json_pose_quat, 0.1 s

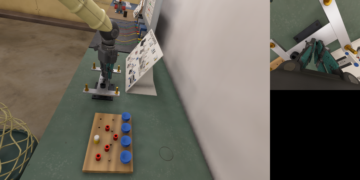R 771 55 957, -1 0 -100, 82 57 -1, 8. Camera 762 -584 1390, 21 75 -62, 98 -13 17
{"arm": {"position": [0.771, 0.055, 0.957], "rotation": [0.003, -0.465, -0.885, 0.002], "gripper": 0.008}}

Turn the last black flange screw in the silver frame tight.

{"arm": {"rotation": [0.000, -0.466, -0.885, 0.005], "gripper": 0.023}}
